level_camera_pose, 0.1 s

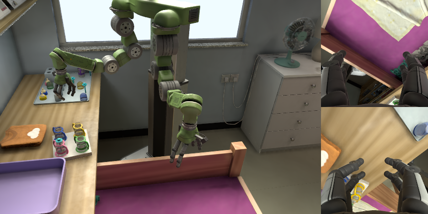R -553 815 1371, 0 100 0, 58 0 82, 47, tips 19 -32 146, 18 32 147, -18 31 146, -18 -32 146. L 135 783 845, 0 100 0, -69 0 -72, 126, tips 18 74 147, 18 -74 147, -18 -74 147, -18 74 147. Base. Camera 977, 2 54 84, 100 -3 0
R362704593500600500558500582047t500500500i500500500m500500500r500500500 L534696461500600500431500428126t500500500i500500500m500500500r500500500 B500500500

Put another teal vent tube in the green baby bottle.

R356704606500600500558500582047
